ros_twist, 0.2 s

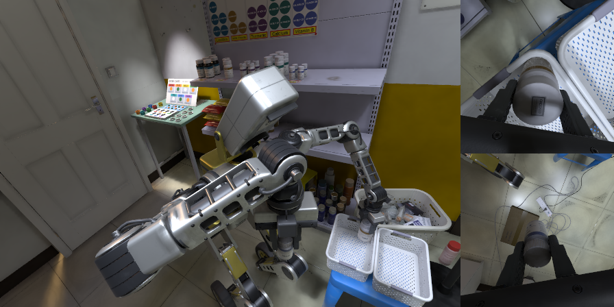R 340 -135 1031, 0 0 -100, 66 75 0, 32. L 307 472 513, 0 0 -100, 86 -52 0, 56. Base. Camera 532 -350 1448, -72 45 -53, 60 78 -15

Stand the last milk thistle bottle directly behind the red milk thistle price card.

right_twist: {linear: {x: 0.000, y: 0.000, z: 0.000}, angular: {x: 0.00, y: 0.00, z: 0.00}}
right_gripper: {position: 0.022}
left_twist: {linear: {x: 0.000, y: -0.002, z: 0.239}, angular: {x: 0.00, y: 0.00, z: 0.00}}
left_gripper: {position: 0.046}
cmd_vel: {linear: {x: 0.000, y: 0.000}, angular: {z: 0.00}}
